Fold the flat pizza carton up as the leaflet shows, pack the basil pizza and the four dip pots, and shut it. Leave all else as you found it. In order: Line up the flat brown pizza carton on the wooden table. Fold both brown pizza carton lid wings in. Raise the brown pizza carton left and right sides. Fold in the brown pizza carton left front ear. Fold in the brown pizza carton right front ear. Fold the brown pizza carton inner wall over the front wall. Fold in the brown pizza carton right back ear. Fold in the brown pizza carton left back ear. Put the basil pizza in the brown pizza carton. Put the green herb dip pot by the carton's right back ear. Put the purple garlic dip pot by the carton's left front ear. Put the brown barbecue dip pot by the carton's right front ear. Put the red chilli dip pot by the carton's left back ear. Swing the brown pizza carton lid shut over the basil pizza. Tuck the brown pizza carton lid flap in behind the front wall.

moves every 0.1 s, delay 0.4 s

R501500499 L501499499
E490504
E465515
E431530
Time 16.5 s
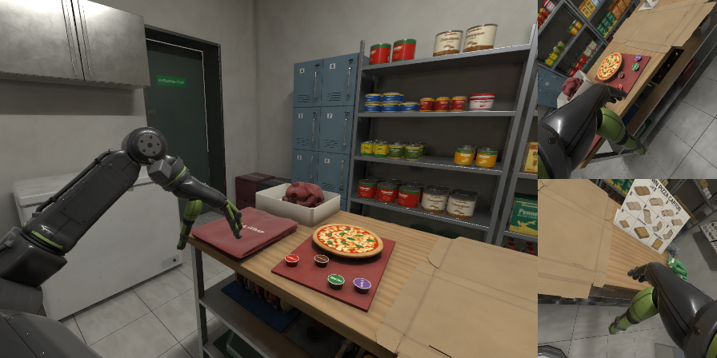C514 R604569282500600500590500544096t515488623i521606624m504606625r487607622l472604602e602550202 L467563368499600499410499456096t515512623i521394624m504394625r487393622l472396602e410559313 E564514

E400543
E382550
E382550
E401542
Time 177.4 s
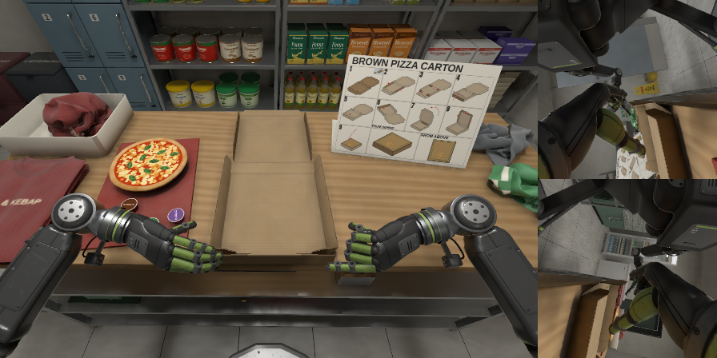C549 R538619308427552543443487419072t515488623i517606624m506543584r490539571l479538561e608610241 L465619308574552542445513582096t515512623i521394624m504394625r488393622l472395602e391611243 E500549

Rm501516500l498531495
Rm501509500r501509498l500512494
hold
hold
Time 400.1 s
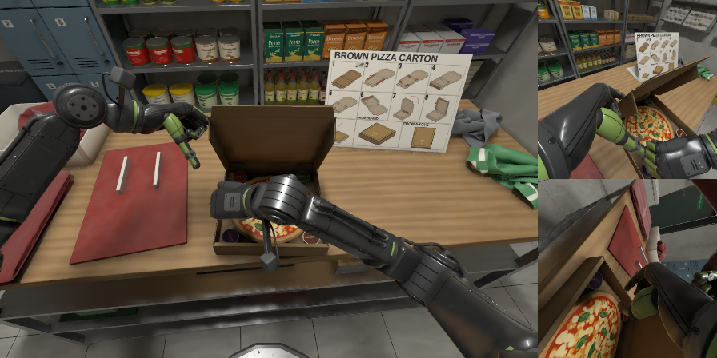C549 R484621331500584554400498504013t515527625i515567625m506543574r490540566l479539560e576609285 L467588350565573480470500405071t515512623i515397625m506456574r490460566l478461559e389586279 E500549

R503498499 Li501496498
Li501495498
R500499499 Li501495497
Li500494497
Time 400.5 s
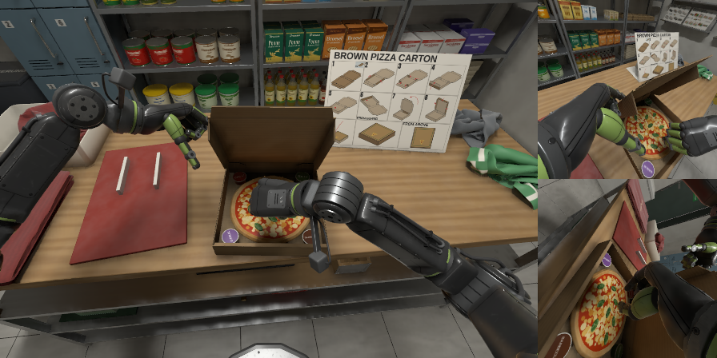C549 R501619330500586550400496508013t515527625i515567625m506543574r490540566l479539560e588607280 L466588350565573480470500405071t515512623i515397625m506456574r490460566l478461559e388586279 E500549

R507499499t500492500i500507501 Li500494497
R527498499499501501500t500480500i500519501
R547497500497502501500t500470500i499530500
R557497500496503502500t500469499i500531498 Li499495497
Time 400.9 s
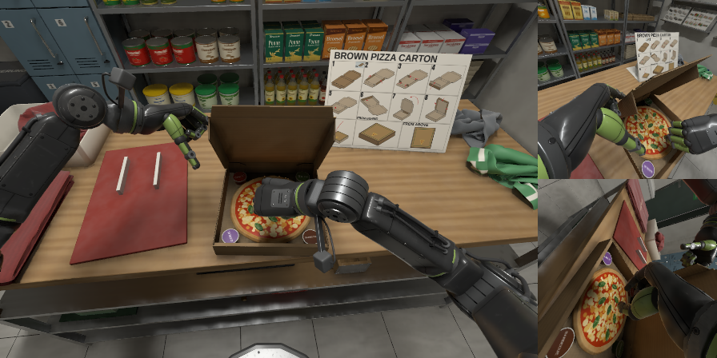C549 R501619330501587550400496508013t515527625i515567625m506543574r490540566l479539560e589607280 L467588350565573480470500405071t515512623i516395624m506456574r490460566l478461559e389586279 E500549

R558497500496503502500
R556498500497504501500t500489498i501509498 L501500498
R552497503496505501500 L501501497500500501500
R545496509494507501500 L501502494500501502500i500497498
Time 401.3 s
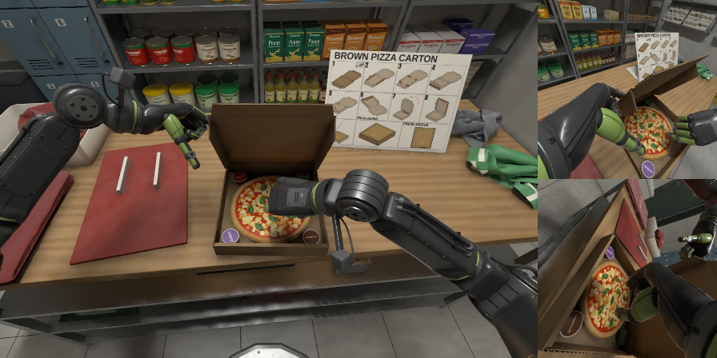C549 R515618330501588548401495510048t515504625i514591626m506543574r490540566l479539560e603602272 L467588350565573480470500405073t515512623i516393623m506456574r490460566l478461559e389586279 E500549

R536494516493509501500 L502504491500501504500i500497498
R525492523492512500500 L504508487501501506500
R516492528490514500500 L505510483501501507500i500497498
R511491531490516500500 L505511481501502507500i500498498
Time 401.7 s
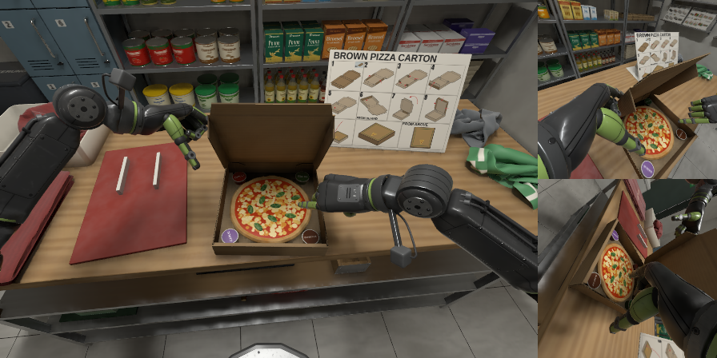C549 R537617331501591542402493517071t515488623i515604624m506543574r490540566l479539560e617591262 L467589349564574480470500405073t515512623i515392623m506456574r490460566l478461559e388586279 E500549

R510491531490517499500 L505511481501502508500
R511490532489517499500 L506510480501502508500
R511491532489516499500 L506510480501501508500i501498498e496496498
R511491532490516499500 L506511481500501508500
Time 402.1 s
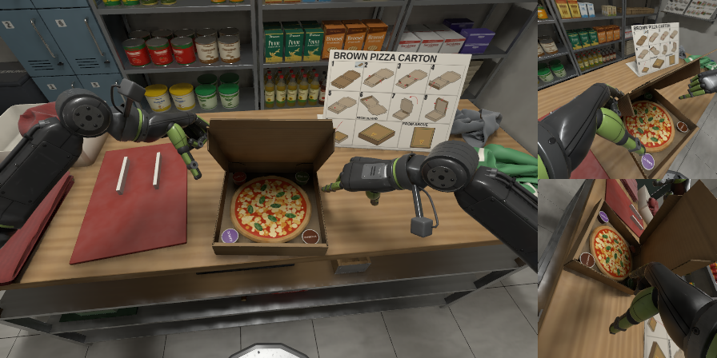C549 R548615341507595529407496535071t515488623i515604624m506543574r490540566l479539560e615589268 L468593344557579480468499405073t515512623i515392623m506456574r490460566l478461559e386586277 E500549

R510491529491515499500 L505509483501502507500
R506494516495509500500 L503505489
R502497504
hold
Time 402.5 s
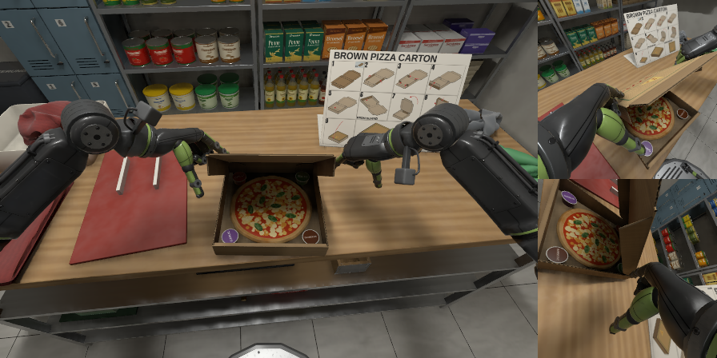C549 R553611354512599510418504557071t515488623i515604624m506543574r490540566l479539560e607587281 L470598336547586480467496406073t515512623i515392623m506456574r490460566l478461559e385584276 E500549

hold
hold
hold
R500499500 L500500499500500501500
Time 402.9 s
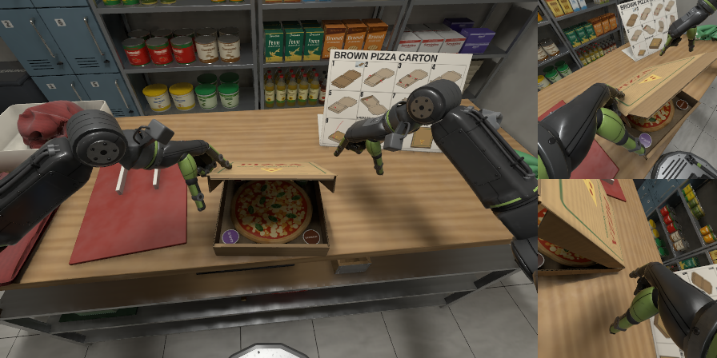C549 R555610360513599502425509565071t515488623i515604624m506543574r490540566l479539560e605585285 L471600332543588480466495406073t515512623i515393623m506456574r490460566l478461559e385584275 E500549

L499500499
hold
R499499499
L500499499
hold
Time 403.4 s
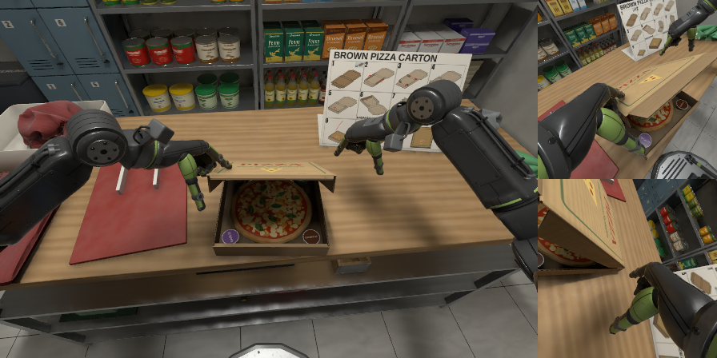C549 R555610360513599503425508565071t515488623i515604624m506543574r490540566l479539560e605586285 L471600332542588480466495406073t515512623i516393623m506456574r490460566l478461559e385584275 E500549

R494500504498504500500 L500501498500500501500
R485501512496510499500 L501504495500500503500
R477502518494513499500 L501507493500500504500i499496498
R475502520493515499500 L500507493500500504500
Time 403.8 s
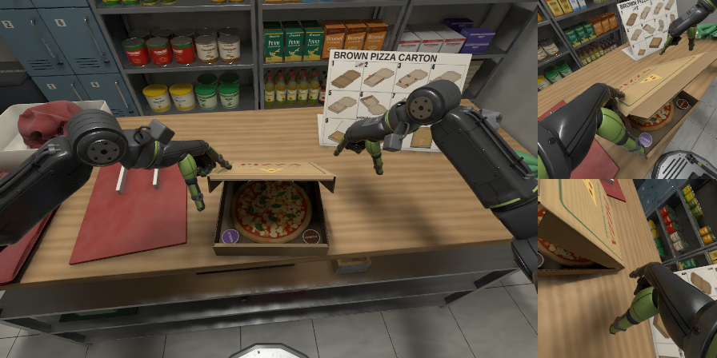C549 R555610361513599503425508565071t515488623i515604624m506543574r490540566l479539560e604586285 L471600332542588480466495406073t515512623i516393623m506456574r490460566l478461559e385584275 E500549

R476502519493515499500 L500507493500500504500
R477501519494515499500 L501507493500500505500
R477501519494515499500 L502507492501500505500
R477502519494514499500 L502507492501500505500
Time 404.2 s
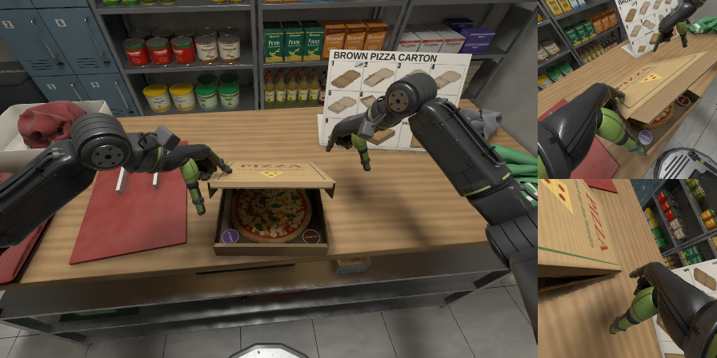C549 R547611367514599492437515577071t515488623i515604624m506543574r490540566l479539560e594585294 L471603330538590480466493406073t515512623i515393623m506456574r490460566l478461559e385585276 E500549

R483501513495510499500 L501505494
R492499505498505499500
R499499500 L501499498500500501500
L501499498i500498498
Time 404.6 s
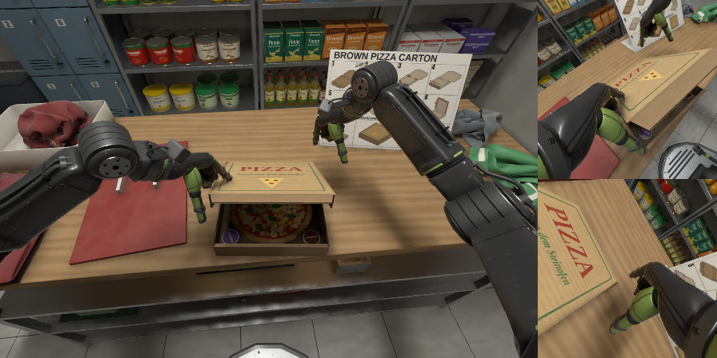C549 R537612375512597479456524586071t515488623i515604624m506543574r490540566l479539560e580581303 L471606328531593481467492406073t515512623i515392623m506456574r490460566l478461559e386585276 E500549

hold
hold
R479503499499500500500 L501511494500500506500
R459508499497500499500 L503522488500501512500
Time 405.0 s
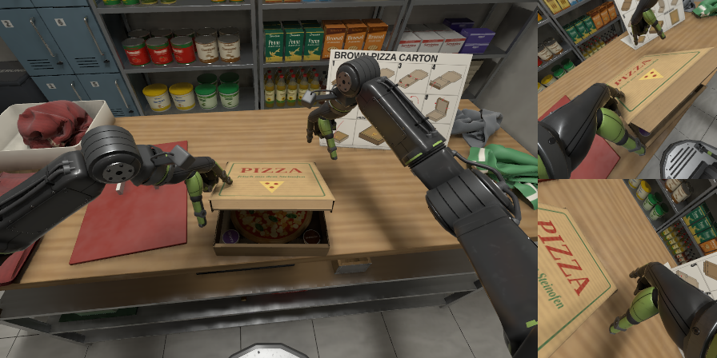C549 R535612377512596476460527588071t515488623i515604624m506543574r490540566l479539560e577579305 L471607327530593481466492406073t515512623i515392623m506456574r490460566l478461559e386585276 E500549

R454511498497500499500 L503525487500501512500
R463513497 L502520490501501510500
R472516496 L502516492501501509500
R481517496501500500500 L503512494502501507500i500497498
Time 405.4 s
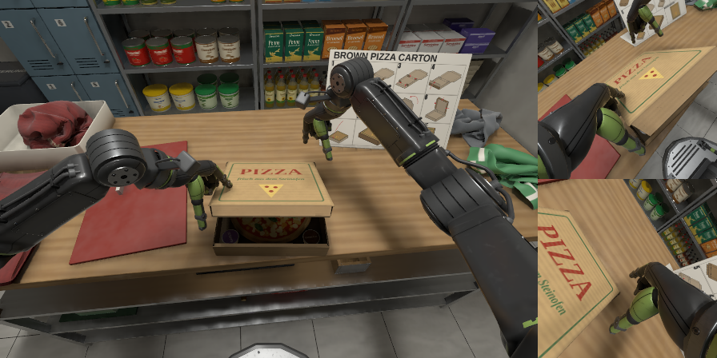C549 R526614377512596474460529587071t515488623i515604624m506543574r490540566l479539560e570579307 L471612325522596481467489406073t515512623i515393623m506456574r490460566l478461559e387586277 E500549

R485519496 L503510496502501505500
R486518496502500501500 L502509497501501504500i501497498
R487515493 L502508497501501504500
R491512491503500501500 L501505497501500503500
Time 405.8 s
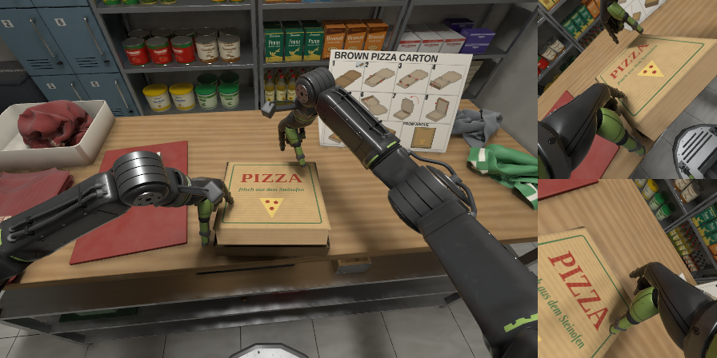C549 R513621376513595473460530587071t515488623i515604624m506543574r490540566l479539560e561581307 L471620322509598482467486407073t515512623i515393623m506456574r490460566l478461559e390589279 E500549

R497507491504500502500 L501502498
R501504492505500503500 Li500496498
R502502494506500503500
R502502496506500503500
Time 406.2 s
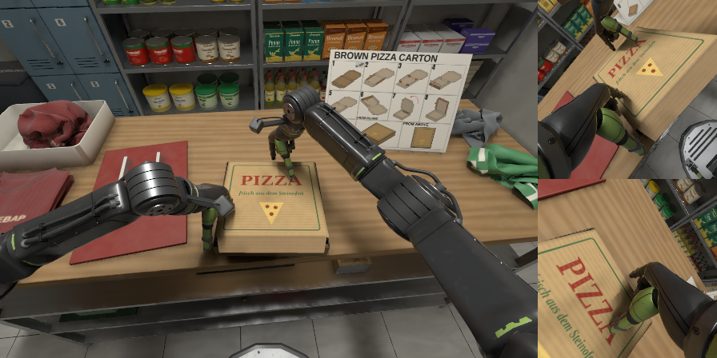C549 R508628374512596476460527588071t515488623i515604624m506543574r490540566l479539560e559586305 L471623321504599484467486407073t515512623i515393623m506456574r490460566l478461559e392590279 E500549

R501501497504500502500 L501499499i500497499
Li499500500
Li500501500
Rt501499500 Li500502501
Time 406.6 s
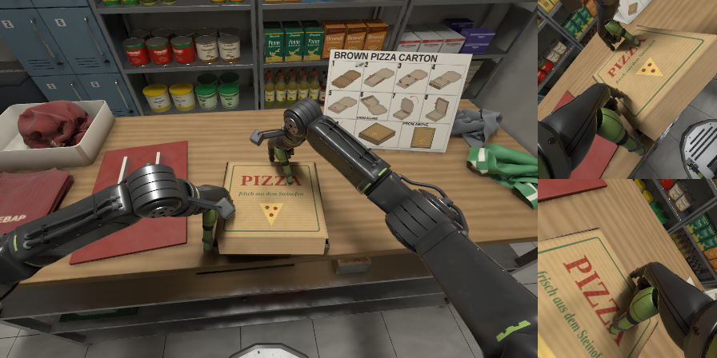C549 R507630372508598484459518589071t514488623i515604624m506543574r490540566l479539560e564591302 L471623321504599484467486406073t515512623i516393623m506456574r490460566l478461559e392591279 E500549

hold
hold
hold
hold
L501499499
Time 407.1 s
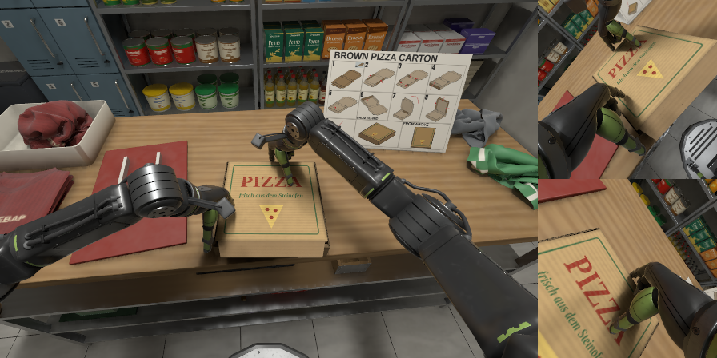C549 R508630372508599485459517590071t515488623i515604624m506543574r490540566l479539560e565591302 L471623321504599484467486407072t515512623i515394623m506456574r490460566l478461559e392591279 E500549

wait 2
Rt501501500 L508489498502500500500
L518481497506499500500
L534485496511498500500
L548494495516497500500
L555499494518496500500
